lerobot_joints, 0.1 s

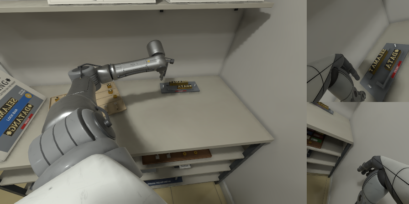R joints 8 37 9 144 52 -104 12, 468 -332 912, 0 0 -100, 91 42 0, 104, tips 9 -10 133, 25 112 135, 6 113 135, -11 113 131. L joints 21 74 -19 105 46 -74 58, 620 579 922, 0 1 -100, -87 -50 0, 18, tips 15 -27 134, 16 -75 135, 7 -47 79, -11 -43 71. Torso joints 670. Base. Head 50 43. Camera 107 65 1374, 47 56 -68, 77 -64 0
{"right_j1.pos": 8.4, "right_j2.pos": 36.8, "right_j3.pos": 8.8, "right_j4.pos": 143.6, "right_j5.pos": 52.4, "right_j6.pos": -104.5, "right_j7.pos": 11.6, "right_grip.pos": 100, "right_thumb_x.pos": 8.7, "right_thumb_y.pos": -10.1, "right_thumb_z.pos": 133.0, "right_index_x.pos": 24.9, "right_index_y.pos": 112.4, "right_index_z.pos": 134.9, "right_middle_x.pos": 6.5, "right_middle_y.pos": 112.8, "right_middle_z.pos": 135.3, "right_ring_x.pos": -11.4, "right_ring_y.pos": 113.2, "right_ring_z.pos": 131.3, "left_j1.pos": 21.0, "left_j2.pos": 74.5, "left_j3.pos": -18.7, "left_j4.pos": 104.5, "left_j5.pos": 46.0, "left_j6.pos": -74.4, "left_j7.pos": 58.2, "left_grip.pos": 17, "left_thumb_x.pos": 14.7, "left_thumb_y.pos": -27.0, "left_thumb_z.pos": 134.4, "left_index_x.pos": 16.5, "left_index_y.pos": -74.9, "left_index_z.pos": 135.2, "left_middle_x.pos": 6.7, "left_middle_y.pos": -46.6, "left_middle_z.pos": 79.4, "left_ring_x.pos": -10.8, "left_ring_y.pos": -43.4, "left_ring_z.pos": 71.3, "t1.pos": 670.0, "forward.pos": 0.0, "left.pos": 0.0, "turn_left.pos": 0.0, "pan.pos": 49.9, "tilt.pos": 43.1}

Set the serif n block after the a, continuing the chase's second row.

{"right_j1.pos": 8.4, "right_j2.pos": 36.8, "right_j3.pos": 8.7, "right_j4.pos": 143.6, "right_j5.pos": 52.3, "right_j6.pos": -104.5, "right_j7.pos": 11.6, "right_grip.pos": 100, "right_thumb_x.pos": 8.8, "right_thumb_y.pos": -9.9, "right_thumb_z.pos": 133.1, "right_index_x.pos": 24.9, "right_index_y.pos": 112.2, "right_index_z.pos": 134.9, "right_middle_x.pos": 6.5, "right_middle_y.pos": 112.7, "right_middle_z.pos": 135.4, "right_ring_x.pos": -11.4, "right_ring_y.pos": 113.0, "right_ring_z.pos": 131.4, "left_j1.pos": 5.6, "left_j2.pos": 84.5, "left_j3.pos": -6.5, "left_j4.pos": 106.6, "left_j5.pos": 60.9, "left_j6.pos": -61.3, "left_j7.pos": 42.0, "left_grip.pos": 17, "left_thumb_x.pos": 14.9, "left_thumb_y.pos": -27.1, "left_thumb_z.pos": 133.9, "left_index_x.pos": 16.3, "left_index_y.pos": -73.8, "left_index_z.pos": 135.1, "left_middle_x.pos": 6.6, "left_middle_y.pos": -47.2, "left_middle_z.pos": 79.9, "left_ring_x.pos": -10.8, "left_ring_y.pos": -43.7, "left_ring_z.pos": 70.6, "t1.pos": 669.9, "forward.pos": 0.1, "left.pos": -0.1, "turn_left.pos": 0.0, "pan.pos": 49.9, "tilt.pos": 43.1}
